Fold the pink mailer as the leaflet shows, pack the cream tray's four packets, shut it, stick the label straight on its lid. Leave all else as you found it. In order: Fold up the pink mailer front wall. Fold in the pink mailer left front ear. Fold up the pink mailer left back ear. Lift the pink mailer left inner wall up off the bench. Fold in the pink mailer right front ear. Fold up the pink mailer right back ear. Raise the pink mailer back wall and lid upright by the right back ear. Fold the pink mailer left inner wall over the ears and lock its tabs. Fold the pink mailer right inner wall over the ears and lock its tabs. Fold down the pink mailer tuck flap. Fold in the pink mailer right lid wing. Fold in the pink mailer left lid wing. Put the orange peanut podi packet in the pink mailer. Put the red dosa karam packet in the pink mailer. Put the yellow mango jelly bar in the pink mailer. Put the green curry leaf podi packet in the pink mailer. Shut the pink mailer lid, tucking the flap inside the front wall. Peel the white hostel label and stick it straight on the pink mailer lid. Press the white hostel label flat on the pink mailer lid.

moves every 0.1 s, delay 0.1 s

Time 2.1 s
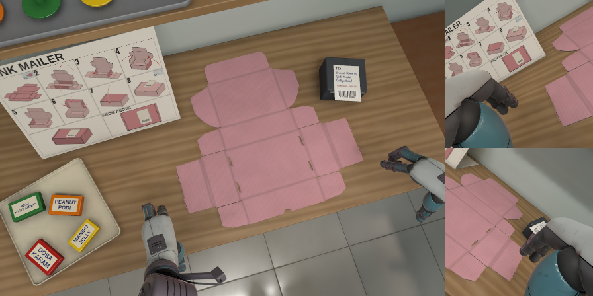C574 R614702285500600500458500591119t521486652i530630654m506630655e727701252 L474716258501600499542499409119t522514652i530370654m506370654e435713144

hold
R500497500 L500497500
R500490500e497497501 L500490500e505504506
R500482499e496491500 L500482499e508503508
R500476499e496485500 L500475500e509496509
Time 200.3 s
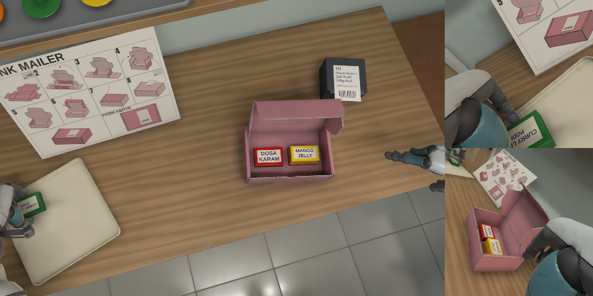C574 R619700296482598511418479553080t521490653i521626654m508555593e747670219 L370745279500600500540500408036t521481653i521404655m509445593e431688154

Lt500496500i501506500
Lt500498499i500503499
Lt501494499i501506499m500500498
Lt501490498i501510498m500501496
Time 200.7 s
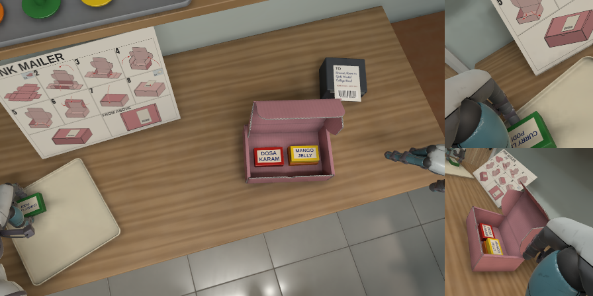C574 R619700296482598511418479553080t521490653i521626654m508555593e747670219 L370745279500600500540500408033t521479654i522407655m509445593e431688154

Lt501489499
Lt501489499i501511499m500500496
Lm500500496
Lm500500496
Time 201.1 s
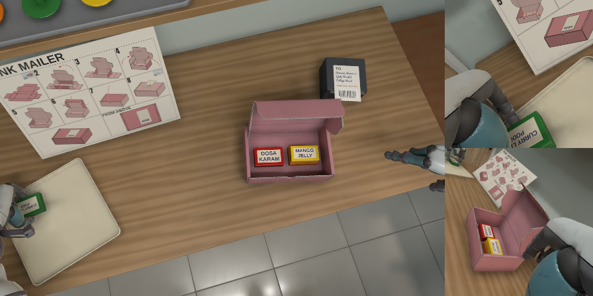C574 R619700296482598511418479553080t521490653i521626654m508555593e747670219 L370745279500600500540500408031t521478653i522408654m509446589e431688154

Lm500500496
hold
L500498500m500500496
L500492500
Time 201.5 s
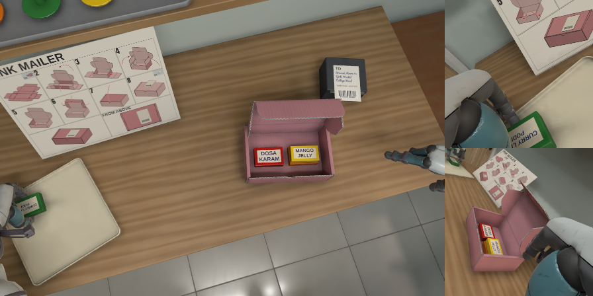C574 R619700296482598511418479553080t521490653i521626654m508555593e747670219 L370745279500600500540500408031t521478653i522408655m509446584e431688154

L502480499m500500497
L508460499500501500500m500499498e496483492
L519448499
L535450499500503500500
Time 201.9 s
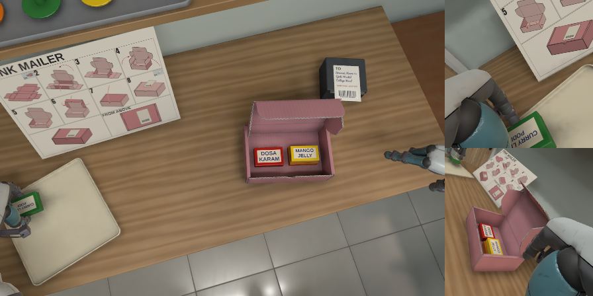C574 R619700296483598511418479553080t521490653i521626654m508555593e747670219 L371737279500600500540500408031t521478653i522408655m509446580e430684152

L549464499500504500500
L556473499500505499500
L559479499499505499500e496491484
L561483499499505499500
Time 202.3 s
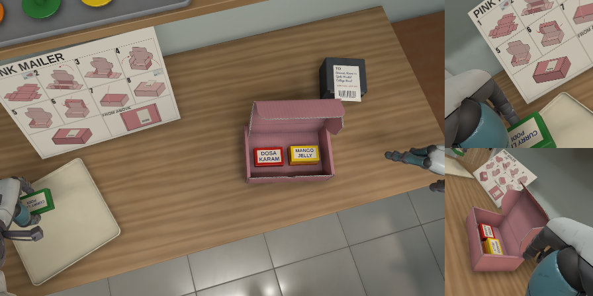C574 R619700296482598511418479553080t521490653i521626654m508555593e747670219 L390720279499600500535501406031t521478653i522408655m509445579e427679144

L563486499500505499500
L564490499500506499500
L564494499499506499500
L565498499499505499500e500499500
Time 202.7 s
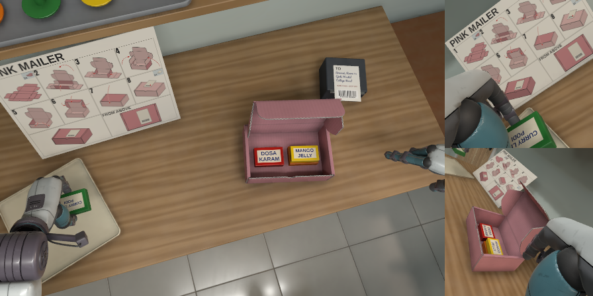C574 R619700296482598511418479553080t521490653i521626654m508555593e747671219 L416713278499600501528501404031t521478653i522408655m509445579e426677139

L565501499500505499500e500498501
L564501499500506499500
L565501499499506498500
L564501500499505499500
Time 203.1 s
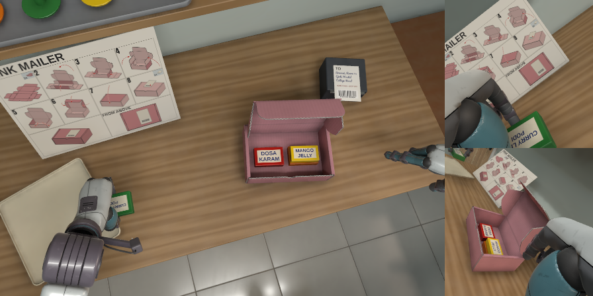C574 R619700296482598511418479553080t521490653i521626654m508555593e747671219 L443713277499600501521501402031t521478653i522408655m509445579e426677140

L564501500500505499500
L564500499500506499500e504503519
L564499499500506499500e505502522
L564499499500505500500e506505525
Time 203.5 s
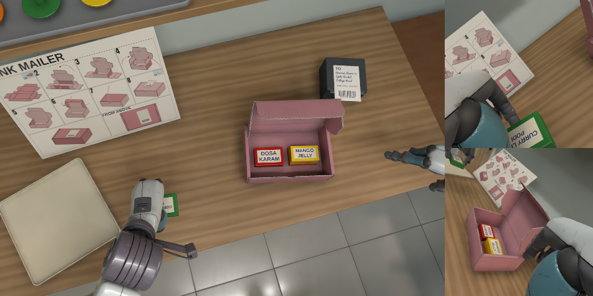C574 R619700296483598511418479553080t521490653i521626654m508555593e747671219 L470713277500600500513500401031t521478653i522408655m509445579e428680146

L563502501499505500500e509508532
L562503506499504499500e512507538
L561503513499503499500e515507544
L560505519500503499500e520509549
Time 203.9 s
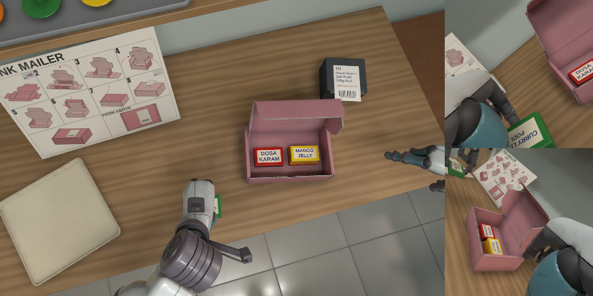C574 R619700296483598511418479553080t521490653i521626654m508555593e747670219 L497713277500600500506500400031t521478653i522408655m509445579e432682160

L559507524e524510552
L556507529500501500500e528509554
L552508530e531508552
L547508529e530507545
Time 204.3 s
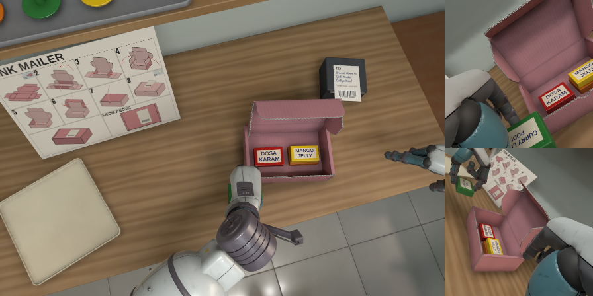C574 R619700296483598511418479553080t521490653i521626654m508555593e746670219 L522716286500600500504500400031t521478653i522408655m509445579e442686181

L537505523
L519502511
L504500502
L499499499
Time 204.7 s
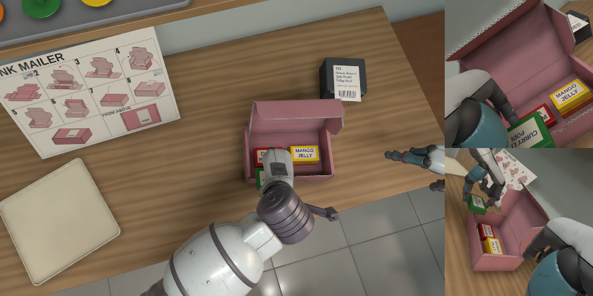C574 R619700296483598511418479553080t521490653i521626654m508555593e747670219 L538718296500600499504499400031t521478653i522408655m509445579e452688196

hold
hold
hold
hold
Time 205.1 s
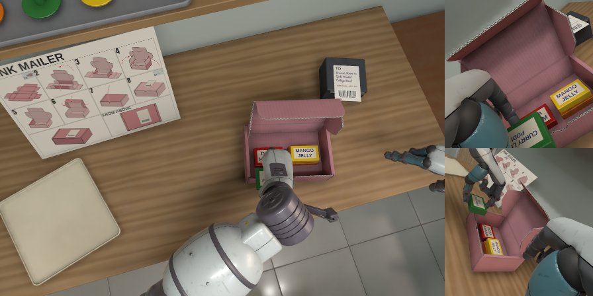C574 R619700296483598511418479553080t521490653i521626654m508555593e747670219 L538718296500600500504500400031t521478653i522408655m509445579e452688196

hold
hold
hold
hold
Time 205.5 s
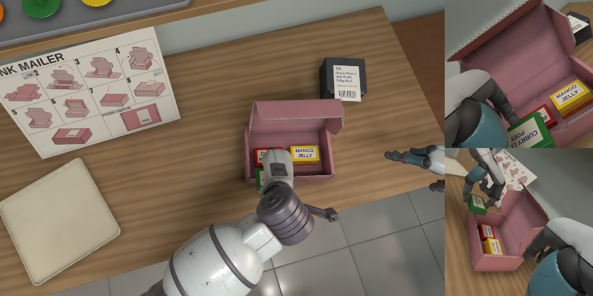C574 R619700296482598511418479553080t521490653i521626654m508555593e747670219 L538718296500600500503500400031t521478653i522408655m509445579e452688196

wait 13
L502505516
L504510533
L505514541500499500500
L504517539e518504519
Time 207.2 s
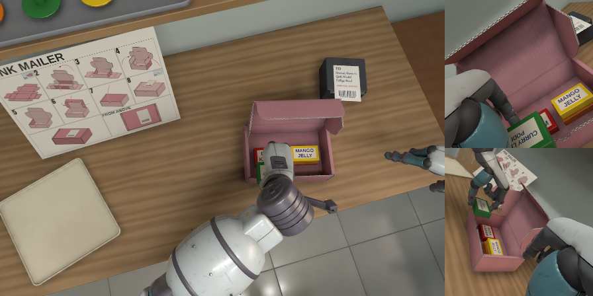C574 R619700295483598511418479553080t521490653i521626654m508555593e747670219 L539720302500600499503499400031t521478653i522408655m509445579e455689200

L502523530e514507513
L501528520e510511507
L500527511
L499524506
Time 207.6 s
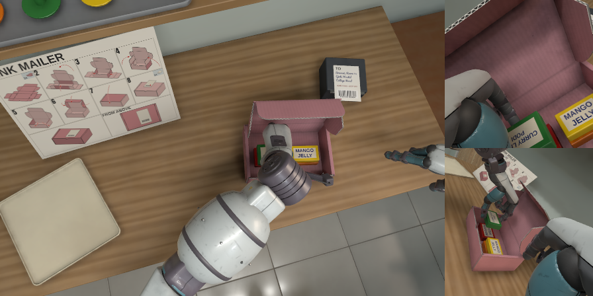C574 R619700296483598511418479553080t521490653i521626654m508555593e747670219 L540729315500600499504499400031t521478653i522408655m509445579e462692206

L500519503
L500516502
L500511500
L500507500t500492499i501508499m500499499
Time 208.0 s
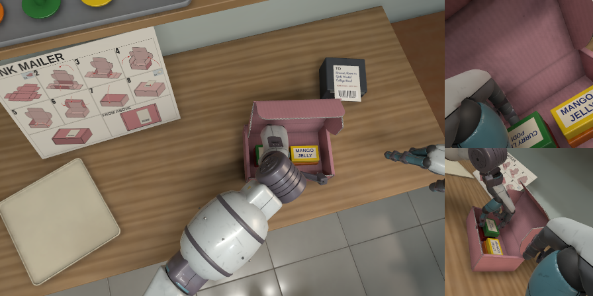C574 R619700296483598511418479553080t521490653i521626654m508555593e747670219 L540738317500600500504500400031t521478653i522408655m509445579e463697205

Lt500497500i500503500m500500499
Lt500501500i500499500m500501500
Lm500501501
Lt500501500i500499500
hold
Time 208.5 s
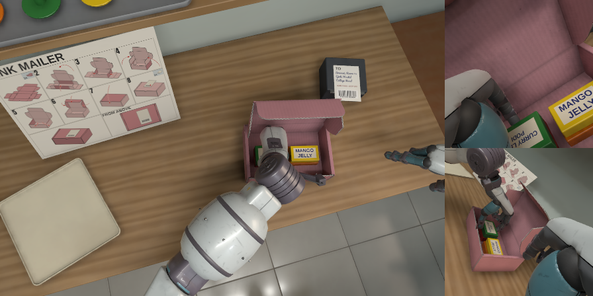C574 R619700296482598511418479553080t521490653i521626654m508555593e747670219 L540740317500600500504500400034t521480653i521406655m509445579e463698205

Lt500503500i500497500
Lt500507500i500492500m500500504
Lt500509500i500490500m500500507
Lt500506500m500501509
Lt500502500m500500508
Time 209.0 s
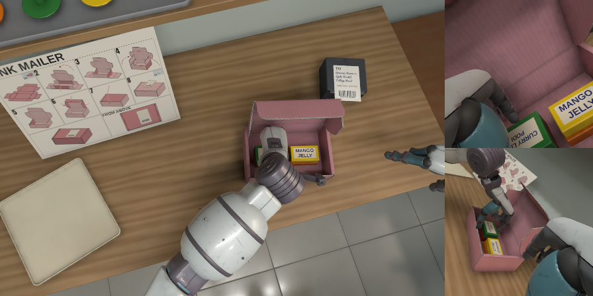C574 R619700296482598511418479553080t521490653i521626654m508555593e747670219 L540740317500600500504500400045t521487653i521398655m509446585e463698205

Lm500500506
hold
Li500500499
hold
Lm500500501
hold
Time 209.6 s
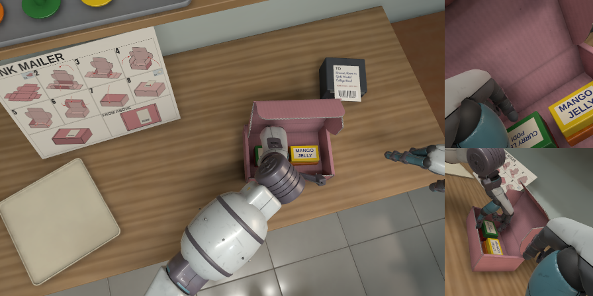C574 R619700296482598511418479553080t521490653i521626654m508555593e747670219 L540740317500600500504500400047t521488653i521396654m509446592e463698205

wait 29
R496499523492510501500 L500484497
R493498546484520502500 L500467492t500498500i500503501e494483500
R491498558481525503500 L499458481t500495500i500506501e488478495
R491499558481525503500 L498462468500501501500t500492500i500509500e483481488
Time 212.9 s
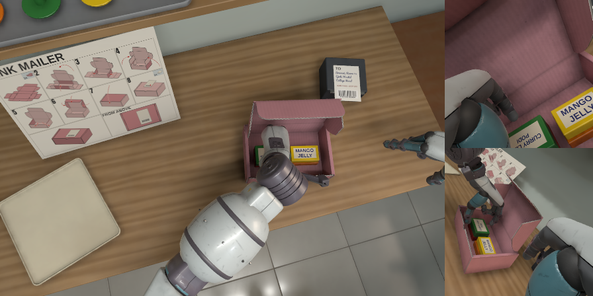C574 R618700304482598502426484566080t521490653i521626654m508555593e741672226 L540733315500600500504500400047t521488653i521396654m509446593e462695205

R491499555481525503500 L500470455503506504500t500490500i500511500e477486479
R492497554481525502500 L504481449507513507500t500489500i501511500
R492498555482525502500e460496536 L508493455511519510500t500490500i501511500
R491499557482525502500e458493534 L510501466512523512500t500490500i501511500
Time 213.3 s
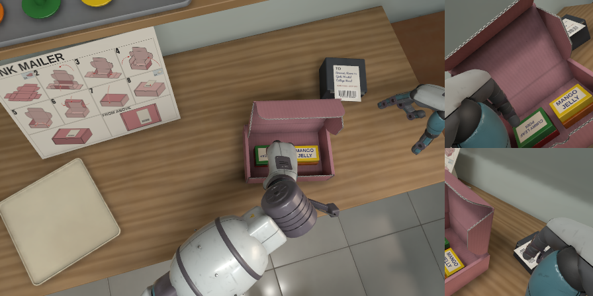C574 R614699327474595481454505589080t521490653i521626654m508555593e726674242 L540720299495600507495506400030t521477653i522409655m509446593e453689197

R488501558482525502500 L511505474513524513500t500490500i501511500
R483502557483524502500 L512506478513524514500t500490500
R470505552487518501500 L512508480513524513500t501490500i501506500
R457507544492512500500e436494531 L511509483514525513500t500496500i500504500e487501477
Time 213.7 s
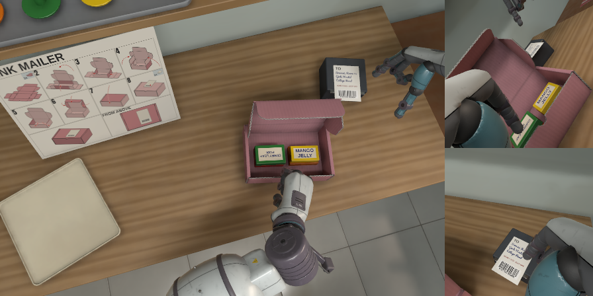C574 R609698351460586467486530594080t521490653i521626654m508555593e706672257 L544720287482594530460521411011t521465654i523422655m509446593e446690187

R444509532e439495525 L509511486514525513500i500501500e487500477
R438509520e444497519 L509514489514524513500t500497499i501505499m500500499e489502479
R435509506e451500514 L509517493514524512500t500498500i500501500m499500500
R435506497e458499510 L509520498514524512500t500497499i500502499
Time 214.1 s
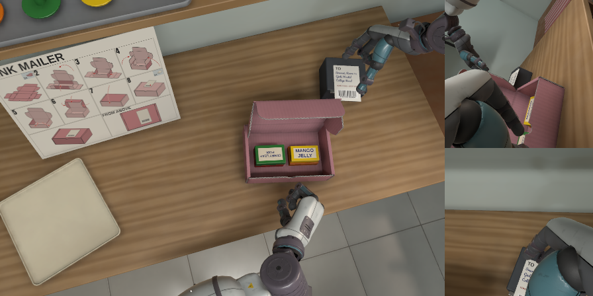C574 R588701365457583464495538592080t521490653i521626654m508555593e680670269 L548724282480581555427526436005t521460653i524425655m509446593e441690178

R436507491 L508523503513525513500t500499500i500498500
R439507490501501500500 L507526507513524513500i500499500
R447505491 L505527516512520510500
R458504492 L503527521508515507500
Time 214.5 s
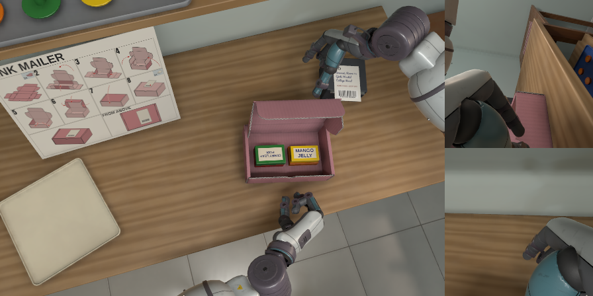C574 R561704363457583465496537593080t521490653i521626654m508555593e663671273 L552732284489564576406519471002t522458653i524426654m508446593e439691173

R476502496e485497501 L501517516504509504500
R492501499
L501500500
hold
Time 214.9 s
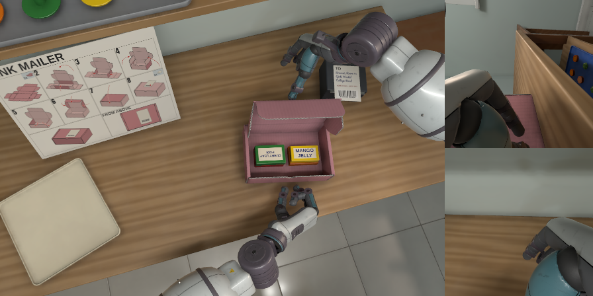C574 R549705361457583465496537593080t521490653i521626654m508555593e655670274 L553740290497557582402514486002t522458653i524426655m508446593e440691176

hold
hold
L499501501
hold
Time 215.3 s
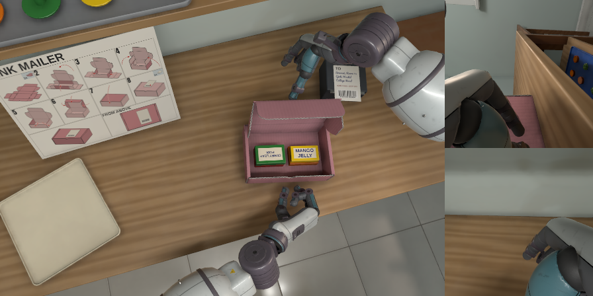C574 R549705361456583465496537593080t521490653i521626654m508555593e655670274 L554739290497558582402514486002t522458653i524426655m508446593e440691176

hold
hold
hold
L500500501
hold
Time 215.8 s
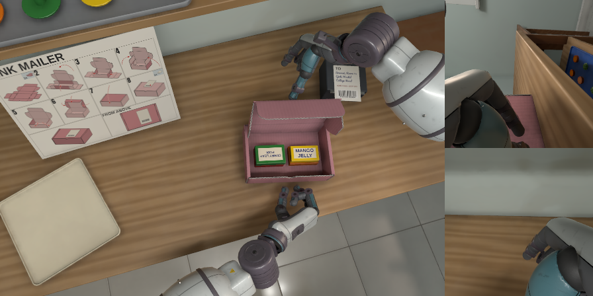C574 R549705361456583465496537593080t521490653i521626654m508555593e655670274 L554740290497558582402514486002t522458653i524426655m508446593e440691176

hold
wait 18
R502502489499500500500 L499500506
R503504477496501500500 L498500511
R504511468487501499500 L499499509
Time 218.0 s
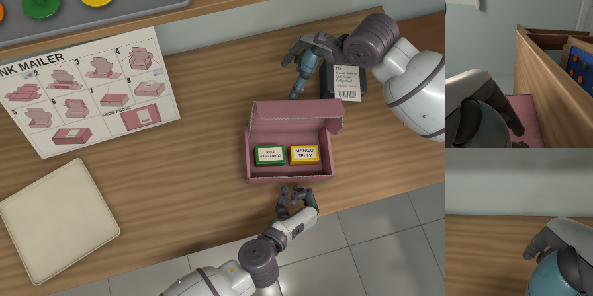C574 R549705359456583465496537593080t521490653i521626654m508555593e656670273 L553740291497558582402515486002t522458653i524426655m508446593e440690176

R502517464478500499500 L500499504
R501523464475499499500
R500524466478499499500t500498499e495514499
R501522471486500499500e505511498
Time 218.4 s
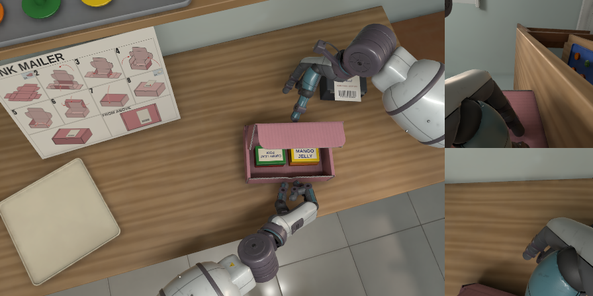C574 R551711344457572445497559580079t521492653i521626654m508555593e658675273 L553739293497558582402515486002t522458653i524426655m508446593e441689178

R501520475t499500500
R500521478t496507502 Li499497501
R498523482503499499500t492512503
R498523486506499499500t489518505 Lt499500500i498494502
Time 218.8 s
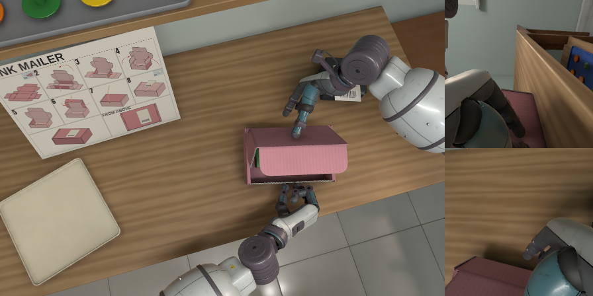C574 R552717333456562435497571570094t530476648i521626654m508555593e660680272 L554739292497558581402515486000t522458653i525429654m508446593e440689177

R499522489509499499500t488523506
R498519492510500499500t487527507 Li497493502
Rt484529508 Li497492502
R498517498508499498500t481529508 Lt498501500i497491502
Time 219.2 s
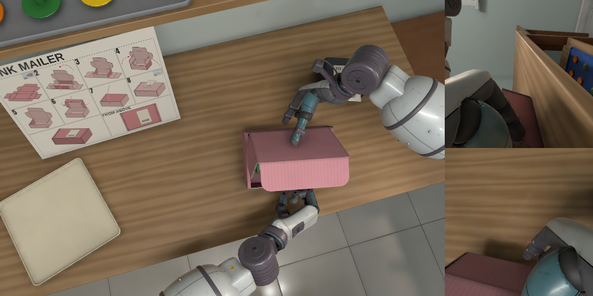C574 R552719330456561435496571570097t535473647i521626654m508555593e663682271 L554740291497558581402514486000t523458653i525429654m508446593e440689177

R497517499506499497500t478529507 L496496507i496490502
Rt476529507 L497486495t497501500
Rt475530507 L499473481i496490502
R500514496t474530506 L501458474t499500500
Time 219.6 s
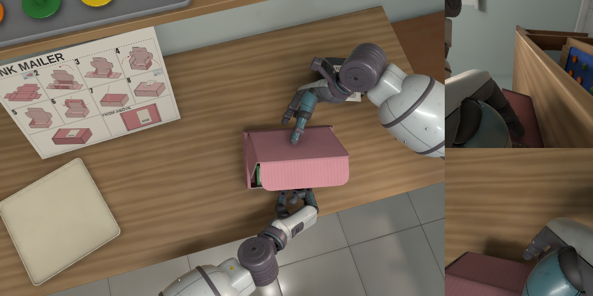C574 R551719330456560433496574568097t533473647i521626654m508555593e662682272 L553738290497558581402514486002t521458653i524426655m508446593e440688176

Rt474531506 L501451476501500500500t501500500e489468488
Rt473532505 L501448488i500504499
L500452501i501506499
Rt475533506 L500469505i501506499
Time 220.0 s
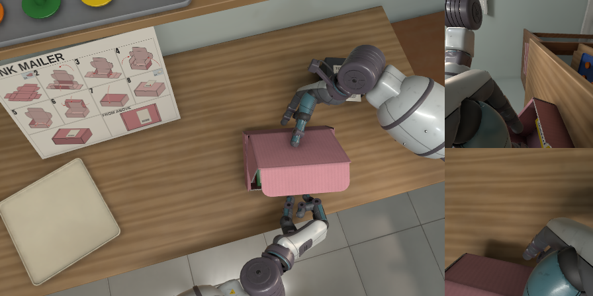C574 R551719329457561434497573569097t527473647i521626654m508555593e662682272 L553719281497557582402514486006t521459653i523419656m508446593e435677171

Rt477532506
Rt478533506 L500500502
Rt479534507
hold
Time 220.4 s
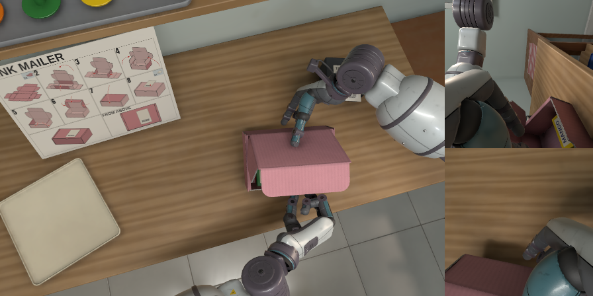C574 R551719329457561434498573568098t525472647i521626654m508555593e661682272 L553710282497557582402514486003t521459653i524425655m508446593e435671172

Rt480535507
L501501502
Rt480536508
Rt480536508 L501502502
Rt479537507
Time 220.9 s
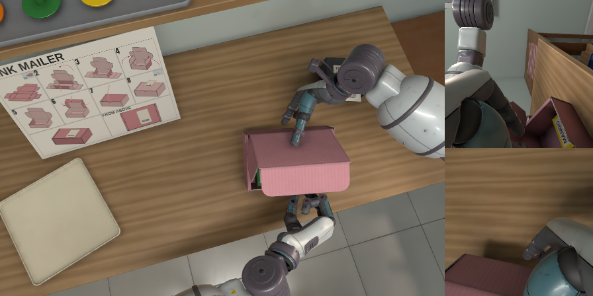C574 R551719330457561434498573568097t526474647i521626654m508555593e662682272 L554710282497557582402514486003t521459653i524425655m508446593e435671173

Rt479537508 L500501502
Rt479538508
R501511503510498500500t478540507
R500501511513498500500t477541507
R500501510514498500500t477542506
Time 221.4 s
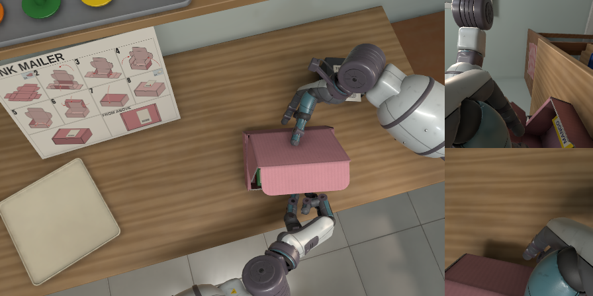C574 R551719330457561434498572569092t526478648i521626654m508555593e661681272 L554711282497557582402514486003t521459653i524425655m508446593e435671173

R501510500t481536503
R502519492
R502525489508498500500t486530502
R501525490509498500500
